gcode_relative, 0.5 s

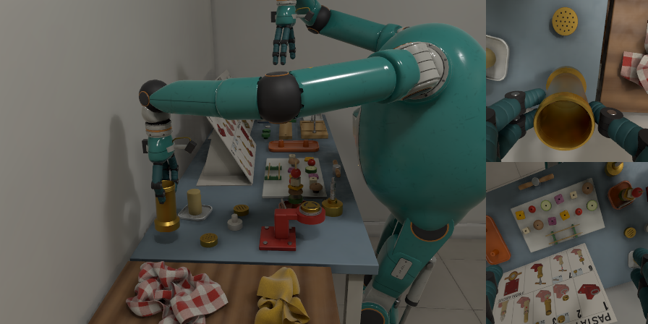R 371 -32 413, 0 0 -100, 0 100 0, 126, tips 0 -75 146, 12 74 147, -12 74 147. L 538 441 146, 2 0 -100, -27 96 0, 41, tips 0 29 145, 12 -29 146, -12 -30 146. Base. Camera 24 1168 544, 36 -86 -35, -93 -37 -4

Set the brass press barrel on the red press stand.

T2 G91 G1 X-83.6 Y-68.5 Z26.4 A0.1 B-0.2 C-2.9 S26.8
